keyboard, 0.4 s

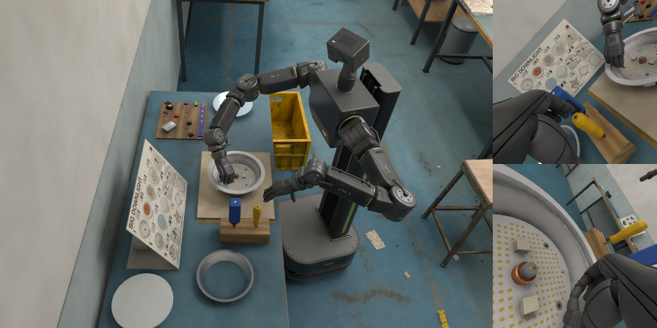R -19 1353 1136, -11 98 -17, 64 -6 -76, 0, tips 14 34 91, 16 43 92, 6 36 62, -8 34 55, -18 33 50. L 179 1173 921, 0 100 0, 99 0 -15, 81, tips 13 10 103, 18 -89 104, 3 -90 105, -11 -90 102, -24 -88 86. Base. Camera 1410, 4 74 68, 100 -5 0

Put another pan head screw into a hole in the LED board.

R> a8 r1 w6 k1 e6 j1 thumb 0 -6 0 index 0 7 1 middle 0 0 -1 ring 0 1 -1 little 0 0 -1
